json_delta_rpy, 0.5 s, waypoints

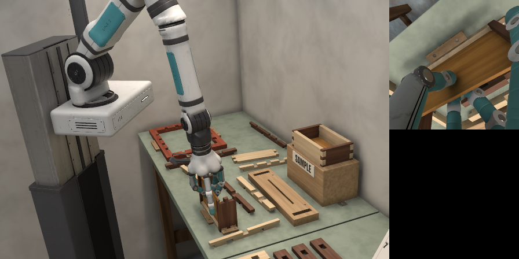R 427 -35 85, 7 6 -100, 79 60 9, 7, tips 0 -9 145, 89 -29 145, 7 10 148, -8 10 148, -89 -29 145. Camera 805 -1127 787, -32 86 -39, 95 31 -10

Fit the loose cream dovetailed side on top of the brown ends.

{"arm": {"position": {"x": 0.1, "y": 0.4, "z": 25.0}, "rotation": {"roll": 0.0, "pitch": 0.0, "yaw": -0.2}, "grip": 0.25, "thumb": {"thumb_x": 0.0, "thumb_y": -19.9, "thumb_z": 0.9}, "index": {"index_x": 20.5, "index_y": -7.0, "index_z": -13.9}, "middle": {"middle_x": 10.2, "middle_y": 13.6, "middle_z": -1.2}, "ring": {"ring_x": -9.0, "ring_y": 13.6, "ring_z": -1.2}, "little": {"little_x": -21.3, "little_y": -7.2, "little_z": -13.7}}}
